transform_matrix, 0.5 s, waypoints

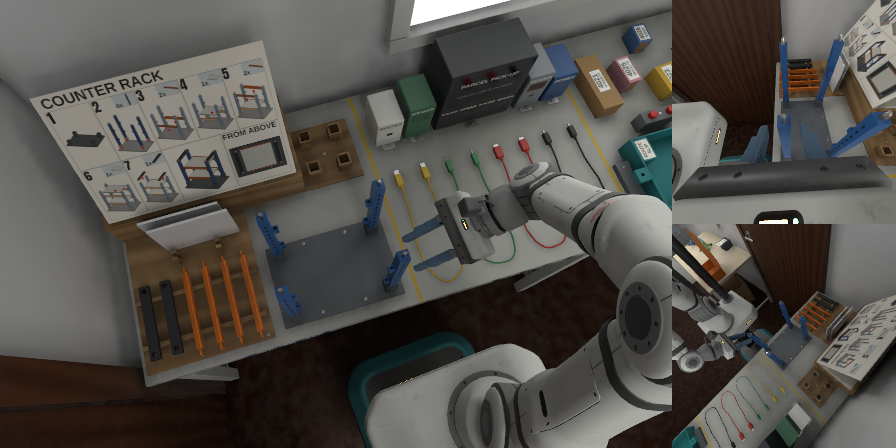R 368 37 1081, 3 79 -62, 100 -2 2, 44. Camera 206 235 1894, 30 -10 -95, -35 -94 -1
matrix: -0.005 1.000 0.028 0.368 0.617 -0.018 0.786 0.037 0.787 0.021 -0.617 1.081; gripper: 0.044

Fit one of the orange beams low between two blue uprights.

matrix: -0.270 0.957 -0.110 0.399 0.673 0.269 0.689 0.089 0.689 0.112 -0.717 1.131
